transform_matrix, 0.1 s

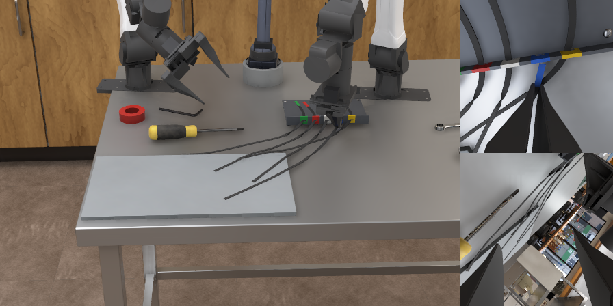R 253 -93 81, 46 75 -47, -42 65 63, 75. L 274 178 19, 1 0 -100, 25 97 0, 6. Camera 1754 105 754, -87 -9 -48, -10 99 -1
right matrix: -0.784 -0.419 0.458 0.253 0.091 0.653 0.752 -0.093 -0.614 0.631 -0.474 0.081; gripper: 0.075
left matrix: -0.969 0.245 0.007 0.274 0.245 0.969 -0.003 0.178 -0.007 -0.001 -1.000 0.019; gripper: 0.006

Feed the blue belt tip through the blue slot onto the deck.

right matrix: -0.784 -0.419 0.457 0.253 0.090 0.652 0.752 -0.093 -0.614 0.631 -0.474 0.081
left matrix: -0.969 0.246 0.007 0.271 0.246 0.969 -0.003 0.178 -0.008 -0.001 -1.000 0.019; gripper: 0.004
